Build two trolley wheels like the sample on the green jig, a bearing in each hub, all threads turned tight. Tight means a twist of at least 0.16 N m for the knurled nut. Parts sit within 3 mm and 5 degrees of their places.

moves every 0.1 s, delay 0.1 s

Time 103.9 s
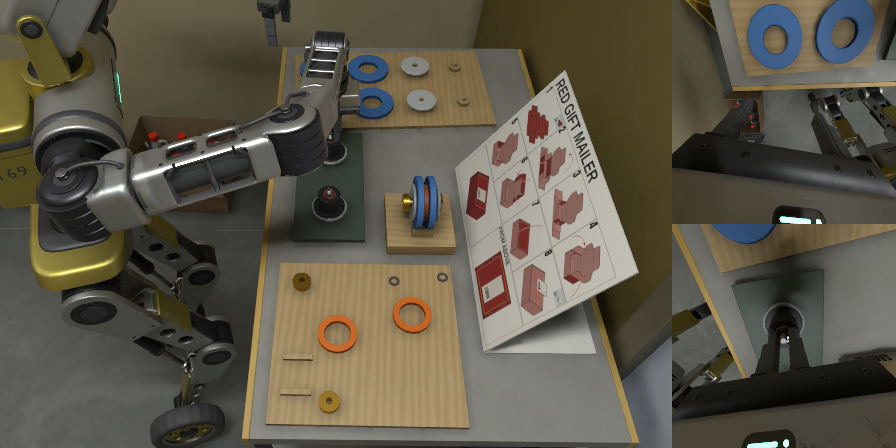C554 R499714457500600500600500499014e488645388 L469698526501600500474500404083e400640545

hold
hold
R500510500 L505503497500501501527
R500502500 L510507492500504501500
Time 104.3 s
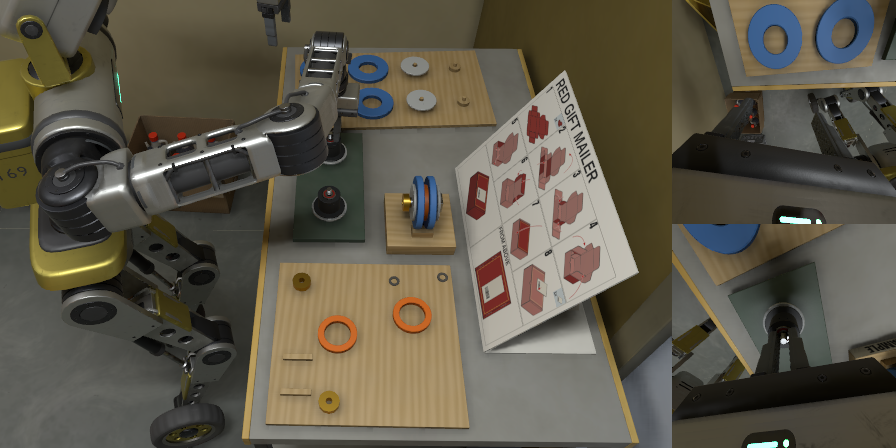C554 R499714457501600500599499490014e488644388 L469698526501600500474500404083e400640545

R500488500 L516511483500507500500
R500474498e499484497 L521515475500510500500
R501466491500503500500e499478489 L525518468500512500500
R503469480500505500500e501480479 L528521465500514500500
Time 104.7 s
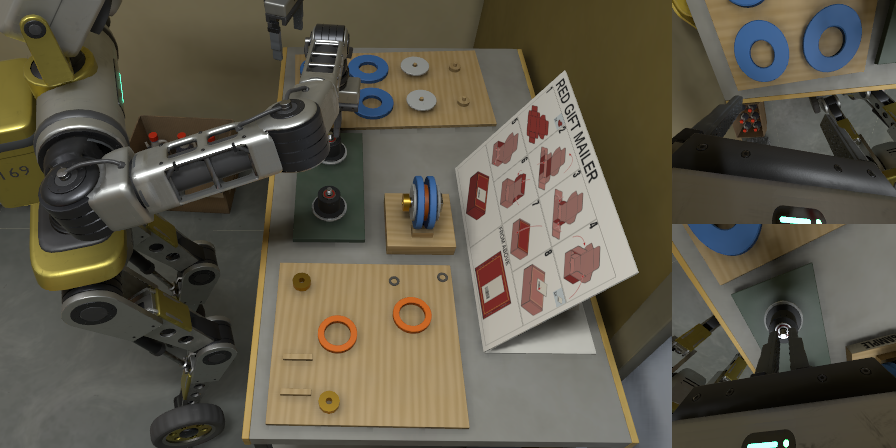C554 R499708457500600500599500489014e487641387 L476702520500600500465500406110e408640543

R505478464500508500500e503484464 L529523465500514500500
R506486451500510500500e503488452 L528523466500514499500
R507491446500511501500e500490448 L523525471500513499500
R507493445500511501500e497494448 L518526477500511500500
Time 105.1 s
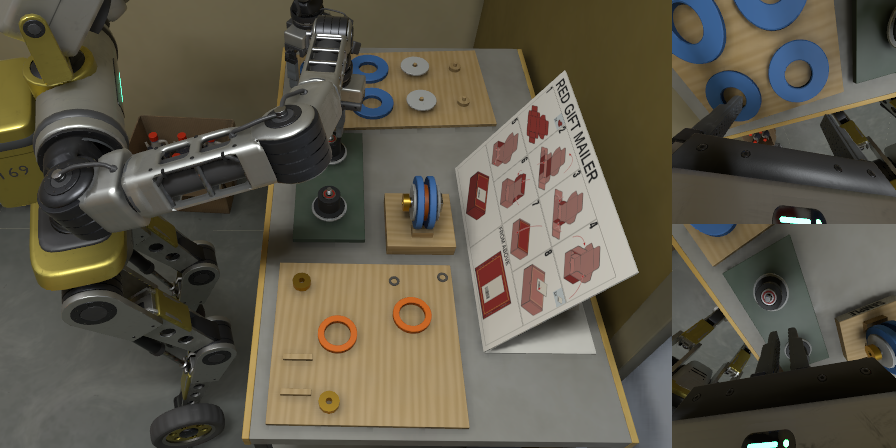C554 R501698443501600500598499478014e488634373 L488712505500600500446500416110e424643535

R507495445499511500500 L511522487500508500500
R508496445499511500500 L505515494500505499500
R507496445500511500500 L501507499
R507497445500511500500
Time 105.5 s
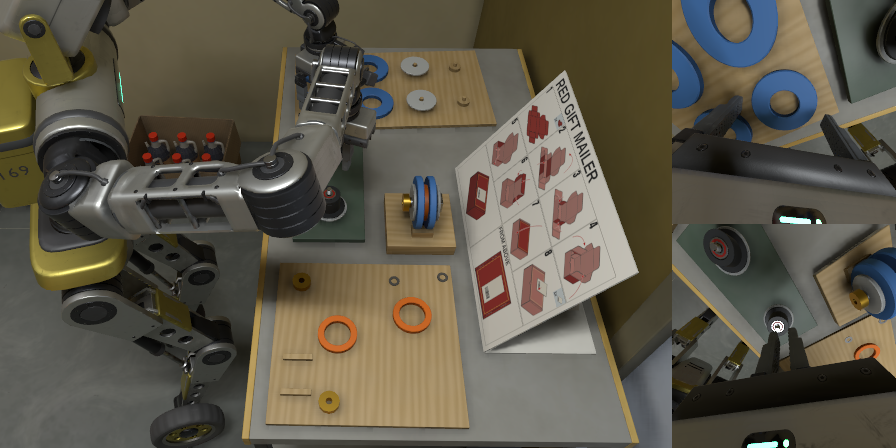C554 R504696419500600500593500463014e486632350 L493721498500600501436500423110e432647530

R508498444499511500500 L500500500
R507498445499511501500
R507498446500510501500e476504460
R507497446500510500500
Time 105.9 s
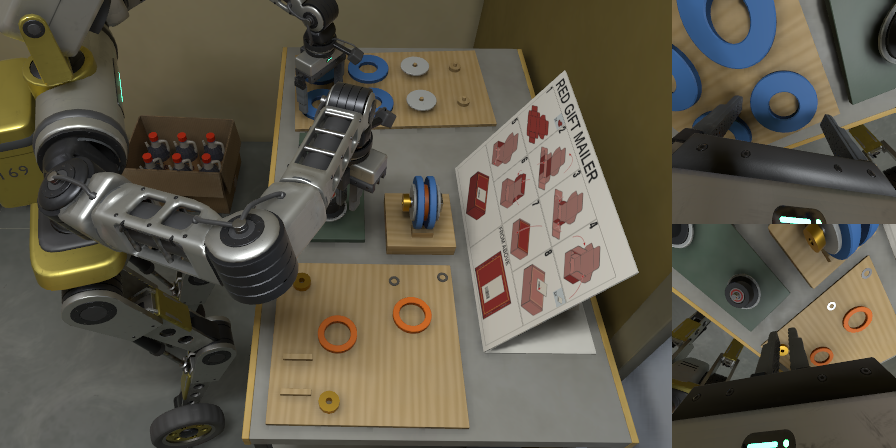C554 R507694396500600500585500448014e478635330 L493721498500600500436500423110e432647530

R507498447499511500500
R507500448499510500500
R507501450499510500500
R507502451499510500500
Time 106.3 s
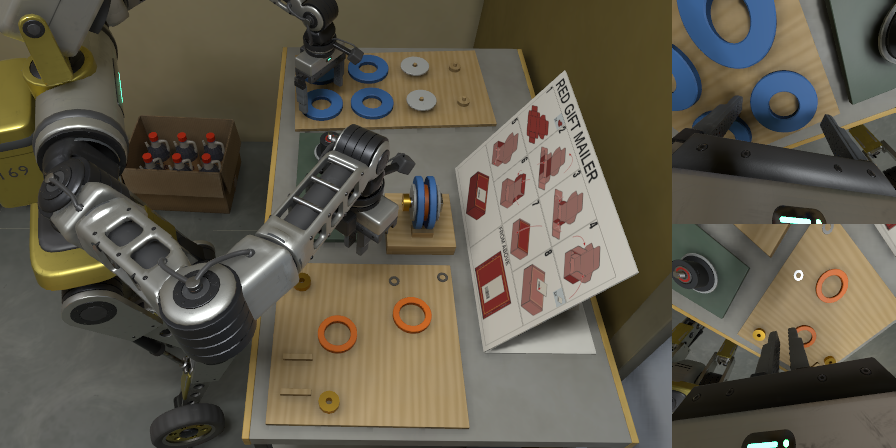C554 R511694373500600500576500435014e467639315 L493721498500600500436500423110e432647531

R506505454500509500500
R506507459500508500500
R504509472499506500500
R502510485499504500500
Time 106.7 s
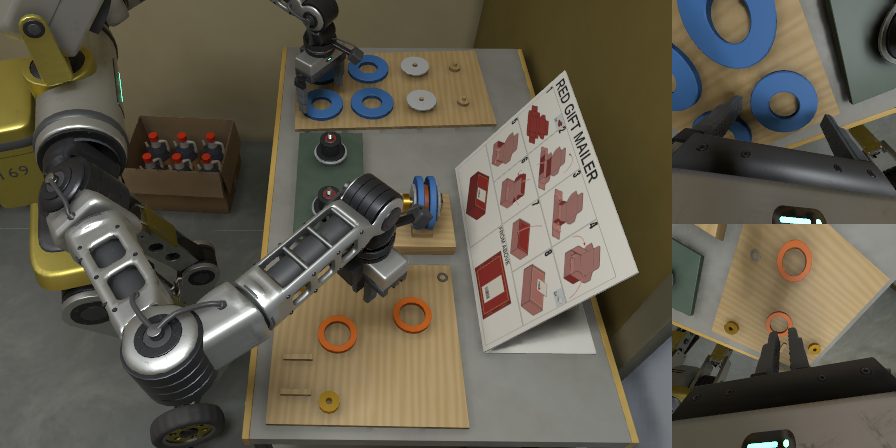C554 R513695353500600500567500426014e458644306 L493721498500600500436500423110e432647531

R501507494
hold
R500500500
hold
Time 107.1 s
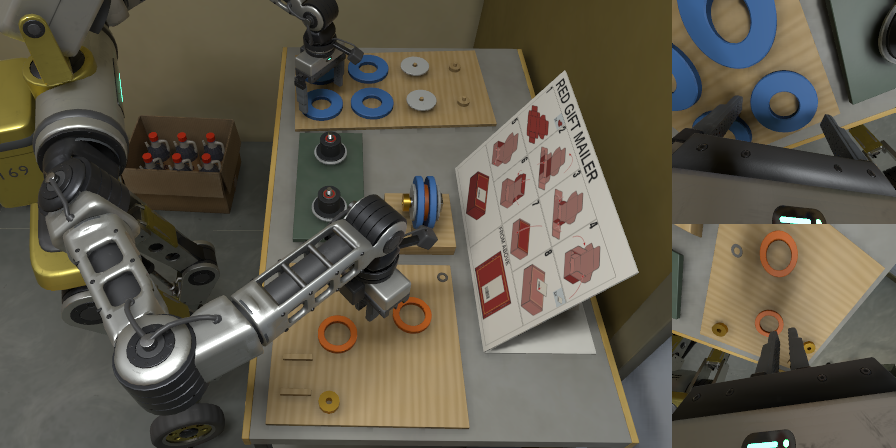C554 R514698349500600500564500423014e457646305 L493721498500600500436501423110e432647531

L500501500
L500503500
L500507500
L500511500
L500513500
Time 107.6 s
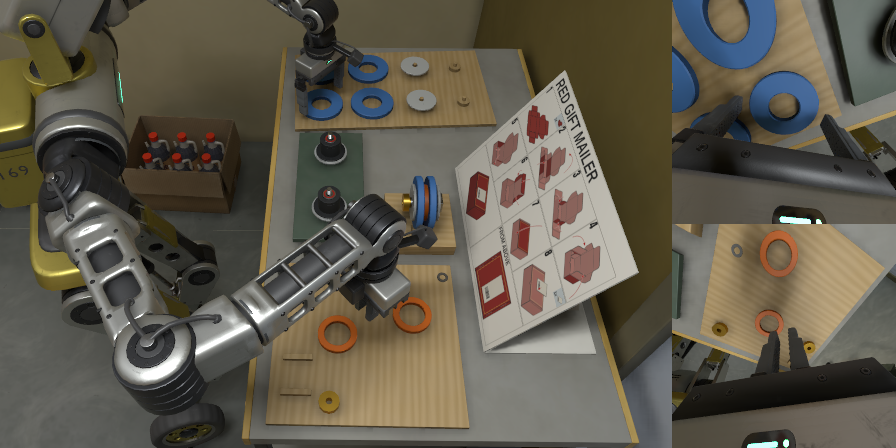C554 R514698349500600500564500423014e457646305 L493723498500600500436501423110e432648530

L500512500
L500508500
L500504500
hold
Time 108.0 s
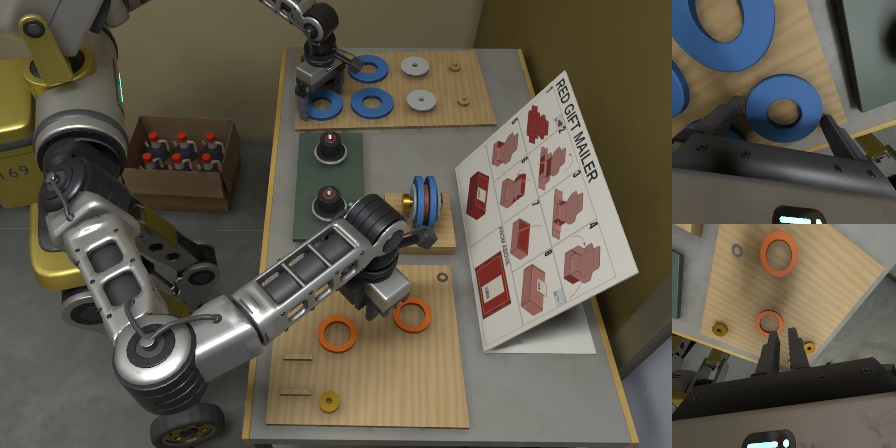C554 R514698349500600500564500423014e457646305 L493728498500600500436500423110e433650530

hold
L500500500500500500482
hold
hold
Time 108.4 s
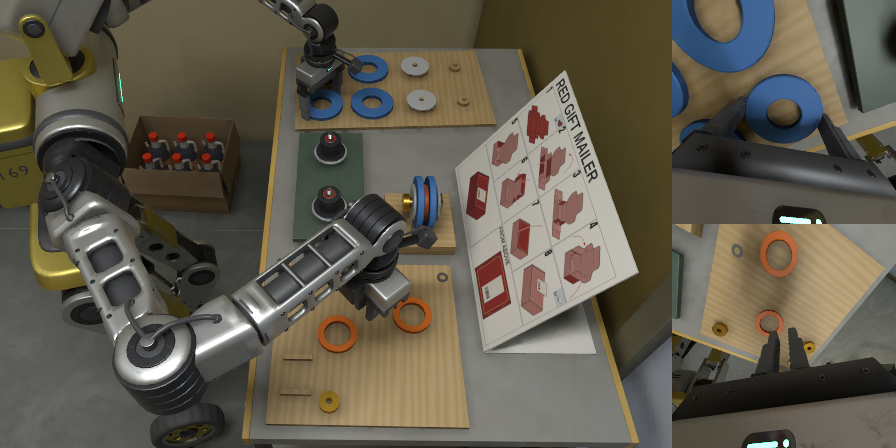C554 R514698349500600500564500423014e457646305 L493728498500600500436500423096e433650530

hold
hold
L500500500500500500493
L500500500500500500504
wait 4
L500493500
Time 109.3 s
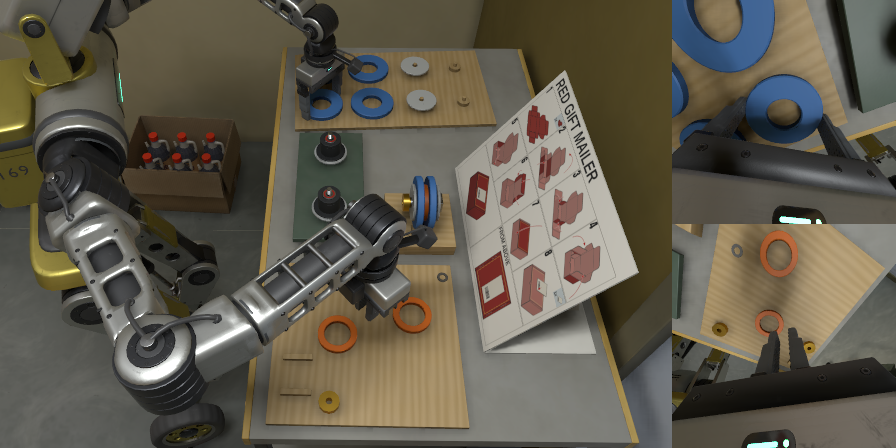C554 R514698349500600500564500423014e457646305 L493728498500600500436500423096e433650530

L500484499
L501472494
L502463485
L504463470e510480488
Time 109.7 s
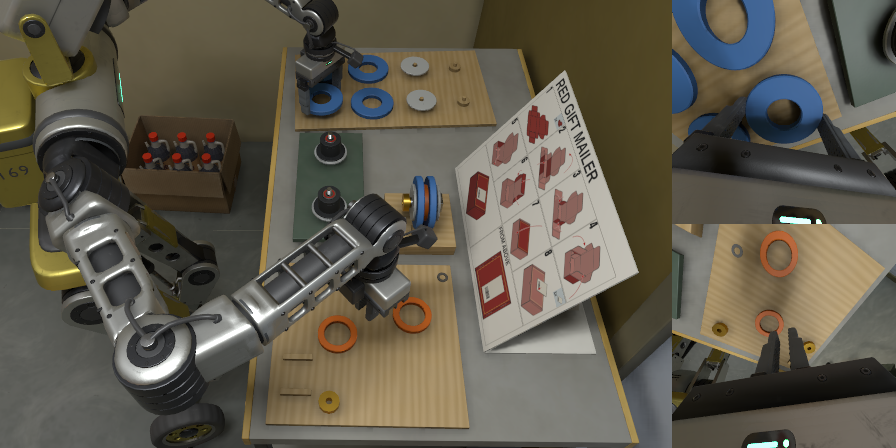C554 R514698349500600500564500423014e457646305 L493722497500600500436501423096e432648530

L505469458e517481480
L507477450e521486475
L507482449e522490472
L506487453
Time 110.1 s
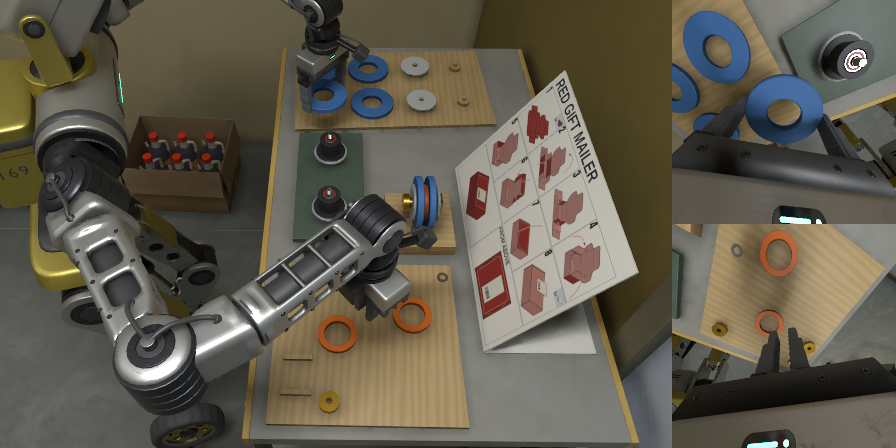C554 R514698349500600500564500423014e457646305 L496708481500600501436501423096e438640523

L506490459
L505495466
L503499474
L502503482
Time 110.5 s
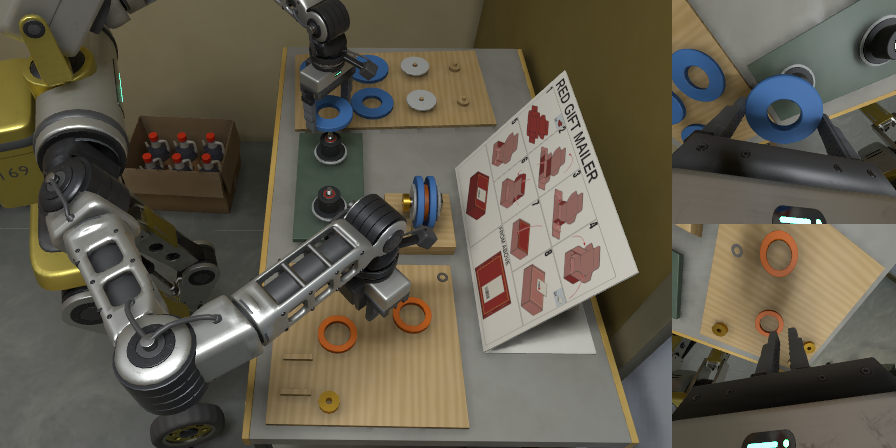C554 R514698349500600500564500423014e457646305 L498704463500600501436501423096e446638512

L502505489
L501506495
L500504498
L500502500
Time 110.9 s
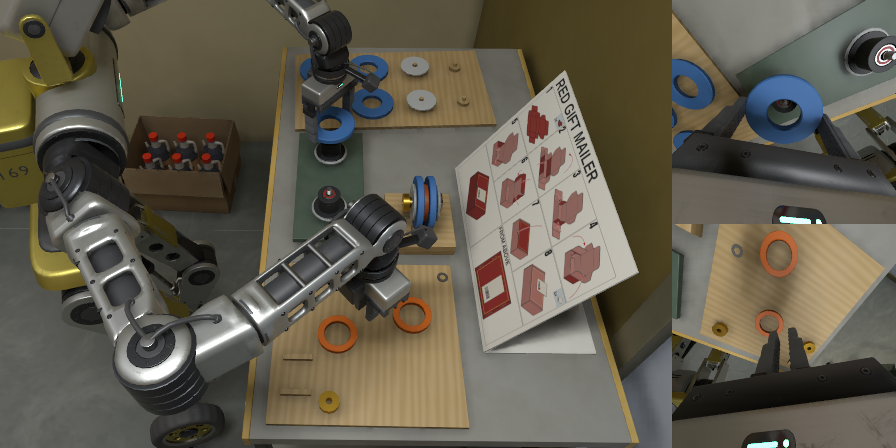C554 R514698349500600500564500423014e457646305 L499706458500600501436500423096e449639508

hold
hold
hold
L500503500
L500506500
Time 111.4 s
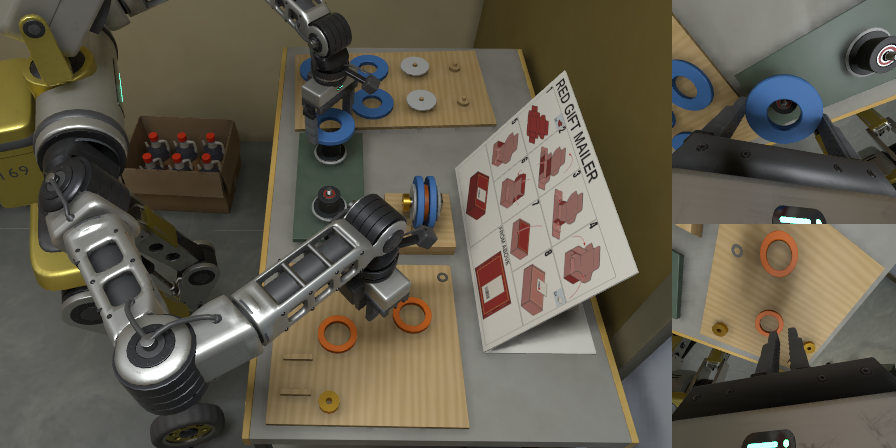C554 R514698349500600500564500423014e457646305 L499706458500600500436500423096e449639508

L500511500
L500513500
L500512500
L501508500500502500500
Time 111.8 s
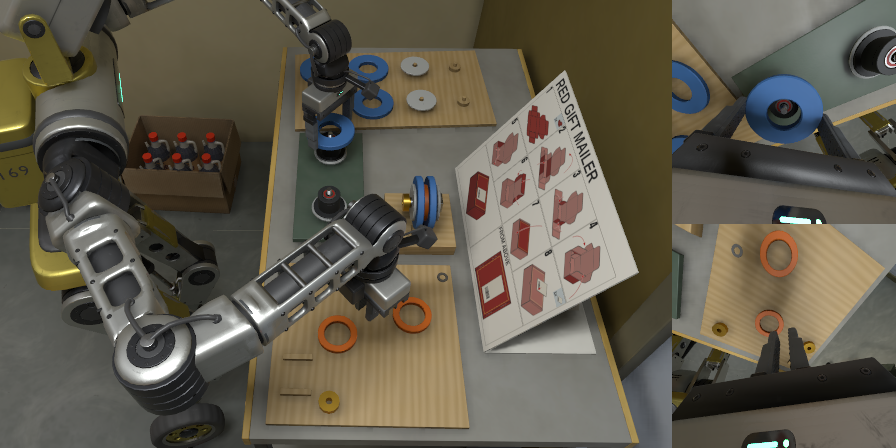C554 R514698349500600500564500423014e457646305 L499710457500600500436500423096e449641508

L500507500500509500500
L500508500500515500500
L500510500500515500500
L500512500500513500500
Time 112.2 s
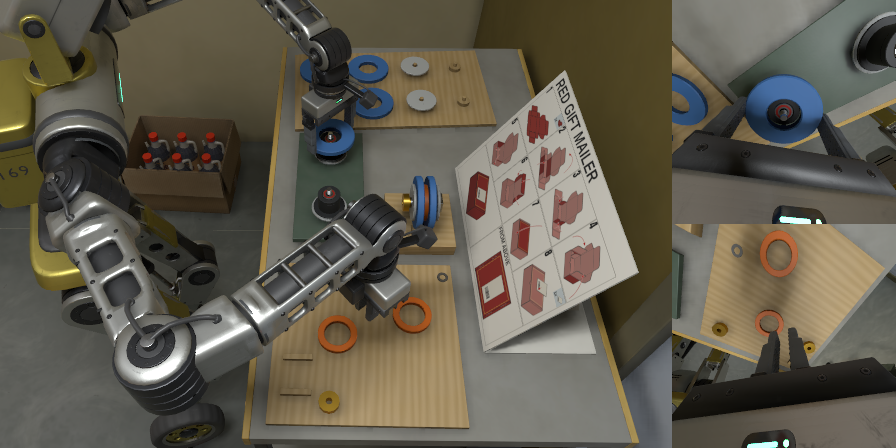C554 R514698349500600500564500423014e457646305 L499714457500600500427500432096e450644507

L500515500500512500500
L500515500499511500500
L500511500500507500500
L500507500500503500500
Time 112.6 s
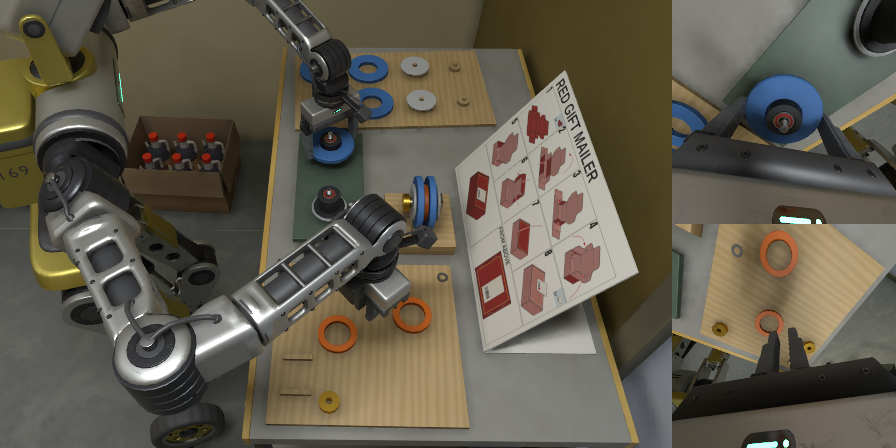C554 R514698349500600500564500423014e457646305 L499720457500600500416500446096e450647507

L500504500
L500501500
hold
hold
L499501500500500500513
